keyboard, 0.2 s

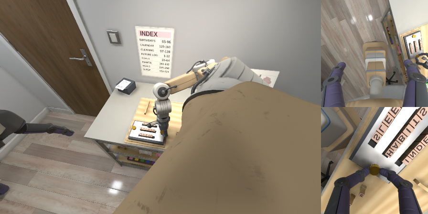R 12 637 338, 0 100 0, -39 0 92, 19, tips 0 -18 146, 0 18 146. L -289 289 87, 0 100 0, 50 0 87, 126, tips 0 75 146, 0 -74 147. Base. Head -60 50. Camera 698, 0 77 64, 100 0 0

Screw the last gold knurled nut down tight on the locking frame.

R> d1 e4 x15
